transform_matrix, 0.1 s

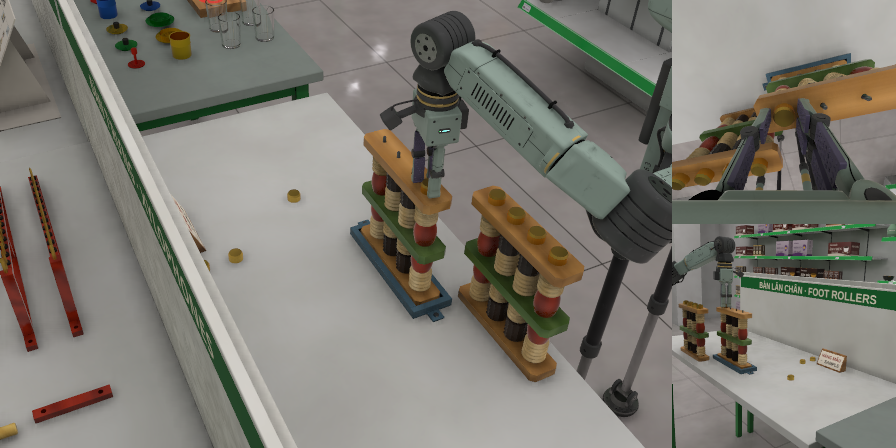R 604 -238 265, -1 0 -100, -41 -91 0, 33. Base. Camera 1329 485 1021, -46 -61 -64, -80 59 0
matrix: 0.910 -0.413 -0.008 0.604 -0.413 -0.911 0.000 -0.238 -0.007 0.004 -1.000 0.265; gripper: 0.033
base: 0.000 0.000 0.000

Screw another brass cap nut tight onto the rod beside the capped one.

matrix: 0.911 -0.412 -0.008 0.604 -0.412 -0.911 0.000 -0.238 -0.008 0.003 -1.000 0.270; gripper: 0.041
